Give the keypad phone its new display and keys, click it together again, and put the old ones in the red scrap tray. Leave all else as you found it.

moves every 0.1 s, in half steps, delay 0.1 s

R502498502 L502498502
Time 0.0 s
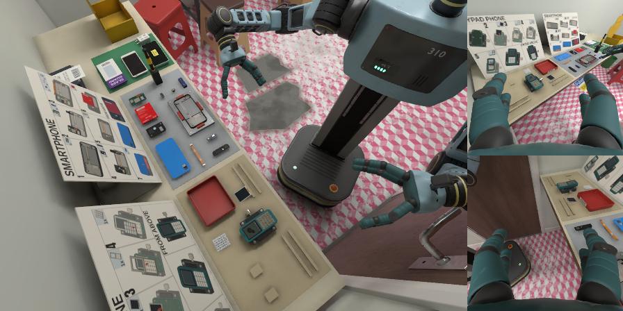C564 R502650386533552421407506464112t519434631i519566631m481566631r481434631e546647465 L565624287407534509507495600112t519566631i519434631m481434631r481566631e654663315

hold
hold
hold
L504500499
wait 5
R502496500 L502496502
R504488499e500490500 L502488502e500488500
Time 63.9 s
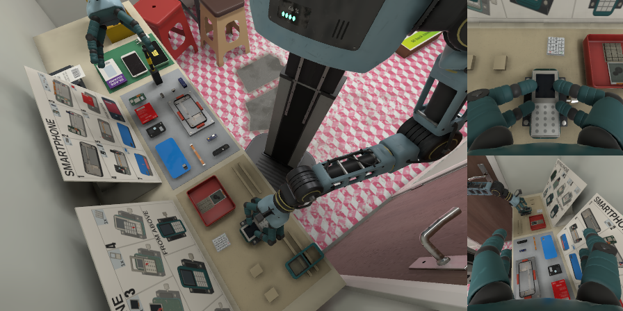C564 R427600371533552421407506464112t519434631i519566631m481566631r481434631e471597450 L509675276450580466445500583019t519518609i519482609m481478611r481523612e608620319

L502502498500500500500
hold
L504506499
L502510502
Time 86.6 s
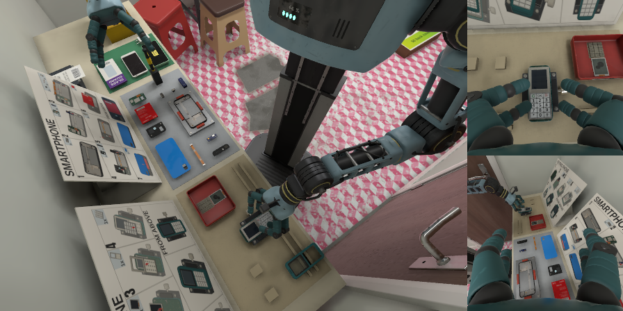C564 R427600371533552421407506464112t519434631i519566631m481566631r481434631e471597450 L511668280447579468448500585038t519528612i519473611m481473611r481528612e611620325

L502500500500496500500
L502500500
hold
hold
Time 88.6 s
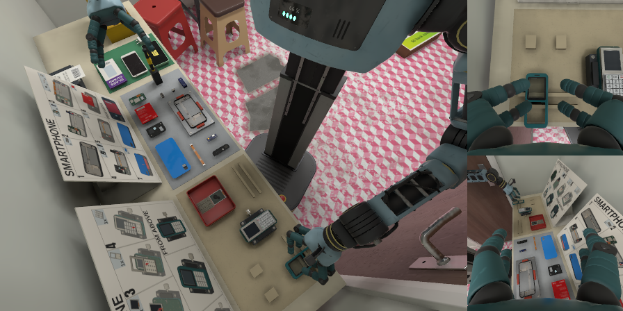C564 R427600371533552421407505464112t519434631i519566631m481566631r481434631e471597450 L538671254457586472445500583038t519527611i519473611m481473611r481526611e624611312

L511518492
L504512497
hold
hold
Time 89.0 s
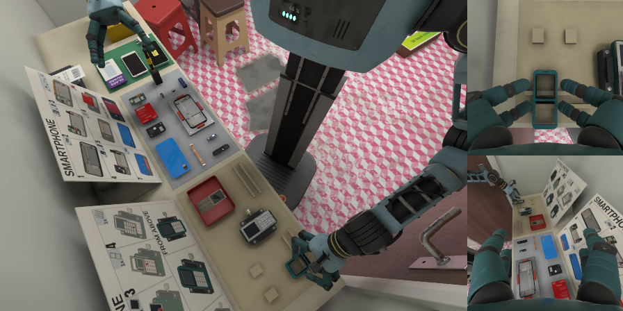C564 R427600371533552421407505464112t519434631i519566631m481566631r481434631e471597450 L540674252458586472445500583038t519527611i519473611m481473611r481526611e625610311

L502500502
L502500502
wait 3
L500508500
L500516500
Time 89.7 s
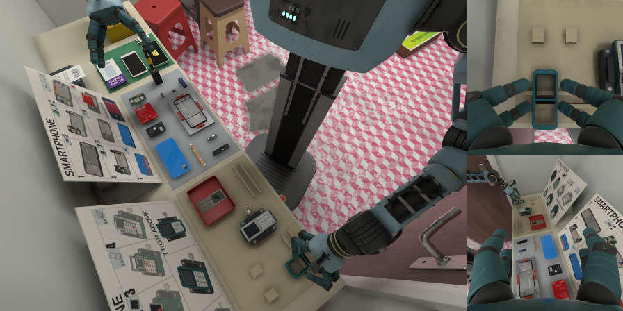C564 R427600371533552421407505464112t519434631i519566631m481566631r481434631e471597450 L540674252458586472445500583038t519527611i519473611m481473611r481526611e624610311

L500526500
L500530502500502500500
L502528502
L500522502
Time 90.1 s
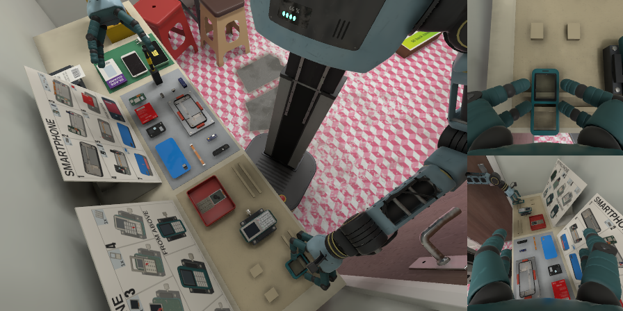C564 R427600371533552421407505464112t519434631i519566631m481566631r481434631e471597450 L540678252458586473445500584038t519527611i519473611m481473611r481526611e623611311

hold
hold
L502502500
Lr500501501
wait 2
Lt500497498i500503498m500503498r500497498
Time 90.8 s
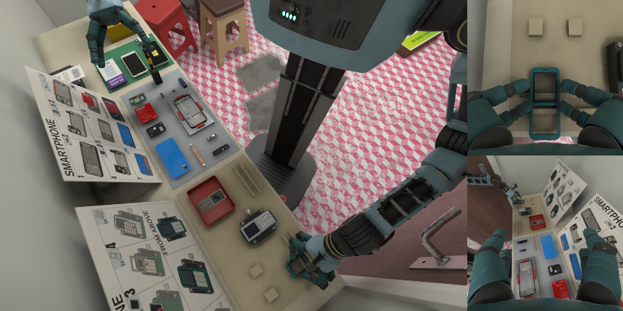C564 R427600371533552421407505464112t519434631i519566631m481566631r481434631e471597450 L540680252458587473446500584037t519527611i519473611m481473611r481526611e622612311

hold
Lt500497498i500503498m500503498
Lt500496499i500503499m500504499r500496499
Lt500496500i500504500m500501500r500499500
Lt500499499i500502499m500503499r500497499
Lt500495496i500509494m500511494r500489494
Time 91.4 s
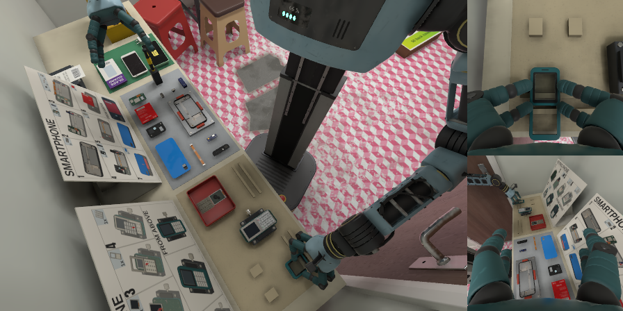C564 R427600371533552421407505464112t519434631i519566631m481566631r481434631e471597450 L540680252458587473446500584028t519521609i519477609m481475610r481525610e622612311

Lt500491493i500516489m500519488r500481488
Lt500489492i500517487m500522485r500478485
Lt500493494i500510494m500521486r500479486
Lt500505503i500490508m500506500r500494500
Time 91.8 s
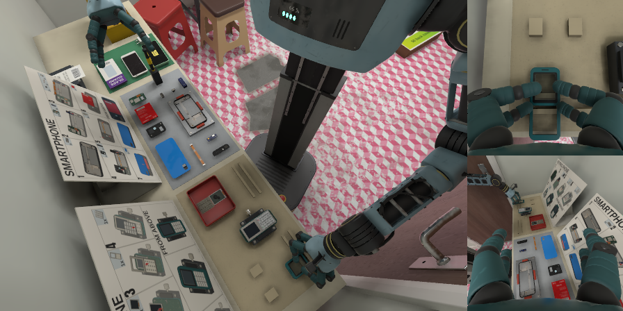C564 R427600371533552421407505464112t519434631i519566631m481566631r481434631e471597450 L540680252458587473446500584009t519515606i519490602m481475610r481525610e622612311

Lt500506503i500487508m500507499r500493499
L502496502m500508499r500492499
L502486500m500509498r500491498
L498466502500500500500i500498501m500510497r500490497
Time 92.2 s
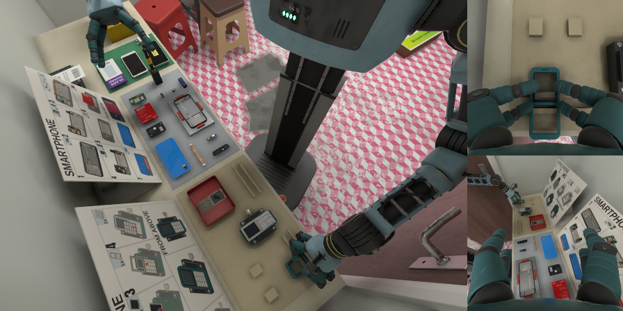C564 R427600371533552421407505464112t519434631i519566631m481566631r481434631e471597450 L540680252458587473446500584020t519519609i519482608m481475611r481525611e622612311

L493438505m500511496r500489496e514486489
L473434521m500512495r500488495e503494493
L445450543m500513494r500487494e480512502
L418474564m500514493r500487493e454530513
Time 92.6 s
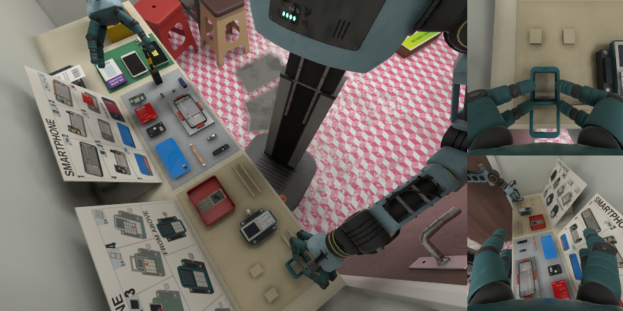C564 R427600371533552421407505464112t519434631i519566631m481566631r481434631e471597450 L539672253458587473445500584023t519519609i519480609m481475612r481525612e624610310

L404488573500498500500m500515492r500486492e437540520
L398496576m500516491r500485491e429540525
L400498575m500516490r500484490e423536526
L409500570m500517489e429530525
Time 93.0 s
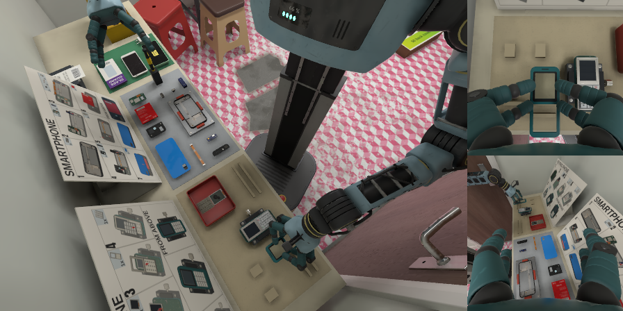C564 R427600371533552421407505464112t519434631i519566631m481566631r481434631e471597450 L524669264459587472445500583023t519519609i519480609m481475612r481525612e615616313

L426502560m500518488r500483488
L447508544m500519488r500482488
L470516526m500519487r500481487
L486518513m500520486r500481486
